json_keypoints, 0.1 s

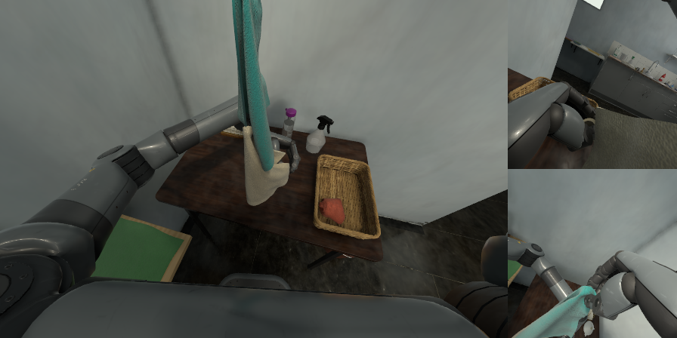R 435 26 1343, 3 5 -100, 49 87 5, 0, tips 17 42 122, 24 57 124, 6 57 124, -13 53 121. L 442 -82 946, -87 -21 -45, -23 97 -1, 1, tips 17 -42 121, 25 -58 124, 6 -60 123, -13 -56 121. Base. Head 3 53. Camera 125 4 1357, 60 3 -80, 5 -100 0
{"right": {"points": [431.7, 20.5, 1462.9, 430.1, 17.2, 1342.5, 439.9, 34.6, 1343.6], "thumb": [16.9, 41.8, 121.8], "index": [24.4, 57.0, 124.0], "middle": [5.6, 57.1, 123.6], "ring": [-13.1, 53.1, 120.9]}, "left": {"points": [546.2, -57.4, 999.4, 439.4, -72.0, 945.6, 444.1, -92.3, 945.9], "thumb": [17.4, -41.7, 121.5], "index": [24.5, -58.2, 123.8], "middle": [5.6, -59.9, 123.5], "ring": [-13.4, -56.0, 121.2]}, "base": [0.0, 0.0, 0.000], "head": [0.049, 0.921]}

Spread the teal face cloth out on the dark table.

{"right": {"points": [431.2, 24.6, 1458.7, 430.1, 21.3, 1338.4, 440.2, 38.5, 1339.5], "thumb": [18.3, 48.7, 119.4], "index": [24.4, 51.1, 122.0], "middle": [5.6, 56.8, 122.8], "ring": [-13.2, 53.1, 120.9]}, "left": {"points": [547.9, -60.3, 1004.4, 444.1, -77.5, 945.9, 449.1, -96.8, 946.1], "thumb": [18.4, -47.9, 119.3], "index": [24.5, -52.7, 121.8], "middle": [5.6, -58.6, 122.6], "ring": [-13.5, -56.0, 121.2]}}
